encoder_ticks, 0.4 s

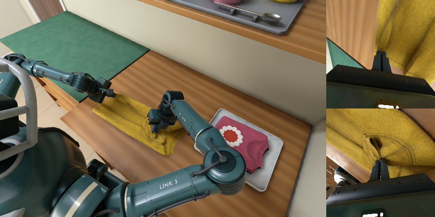R joints 112 48 -119 107 -57 70 6, 394 -167 828, -24 28 -93, 60 -70 -37, 4. L joints 91 44 -95 125 56 -80 -9, 464 127 832, 53 -4 -85, -84 6 -53, 3. Torso joints 252. Base. Camera 94 -387 1492, 51 30 -81, 49 -87 -1
3322,2593,690,3264,1405,2848,2117,4,3079,2546,972,3468,2688,1142,1946,3,252,0,0,2048

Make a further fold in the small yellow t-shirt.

3326,2590,692,3263,1403,2853,2113,1,3081,2542,973,3462,2696,1140,1940,2,252,0,0,2048
